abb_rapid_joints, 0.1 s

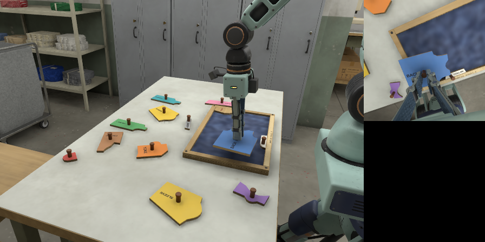R joints 6 7 -1 133 0 47 -1, 323 -34 942, -11 1 -99, -10 -99 0, 13. Torso joints 337. Base. Camera 249 699 1335, 29 -84 -45, -94 -34 2
MoveAbsJ [5.6,6.6,-1.1,133.1,0.2,46.9,-0.8], vmax, fine, tool0;
g_MoveTo 13.2;
Set_torso [336.8];
Set_base [0.0,0.0,0.0];

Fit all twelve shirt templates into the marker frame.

MoveAbsJ [7.7,5.8,-2.2,137.1,-1.4,43.9,-8.1], vmax, fine, tool0;
g_MoveTo 0.0;
Set_base [-0.1,-0.1,0.0];
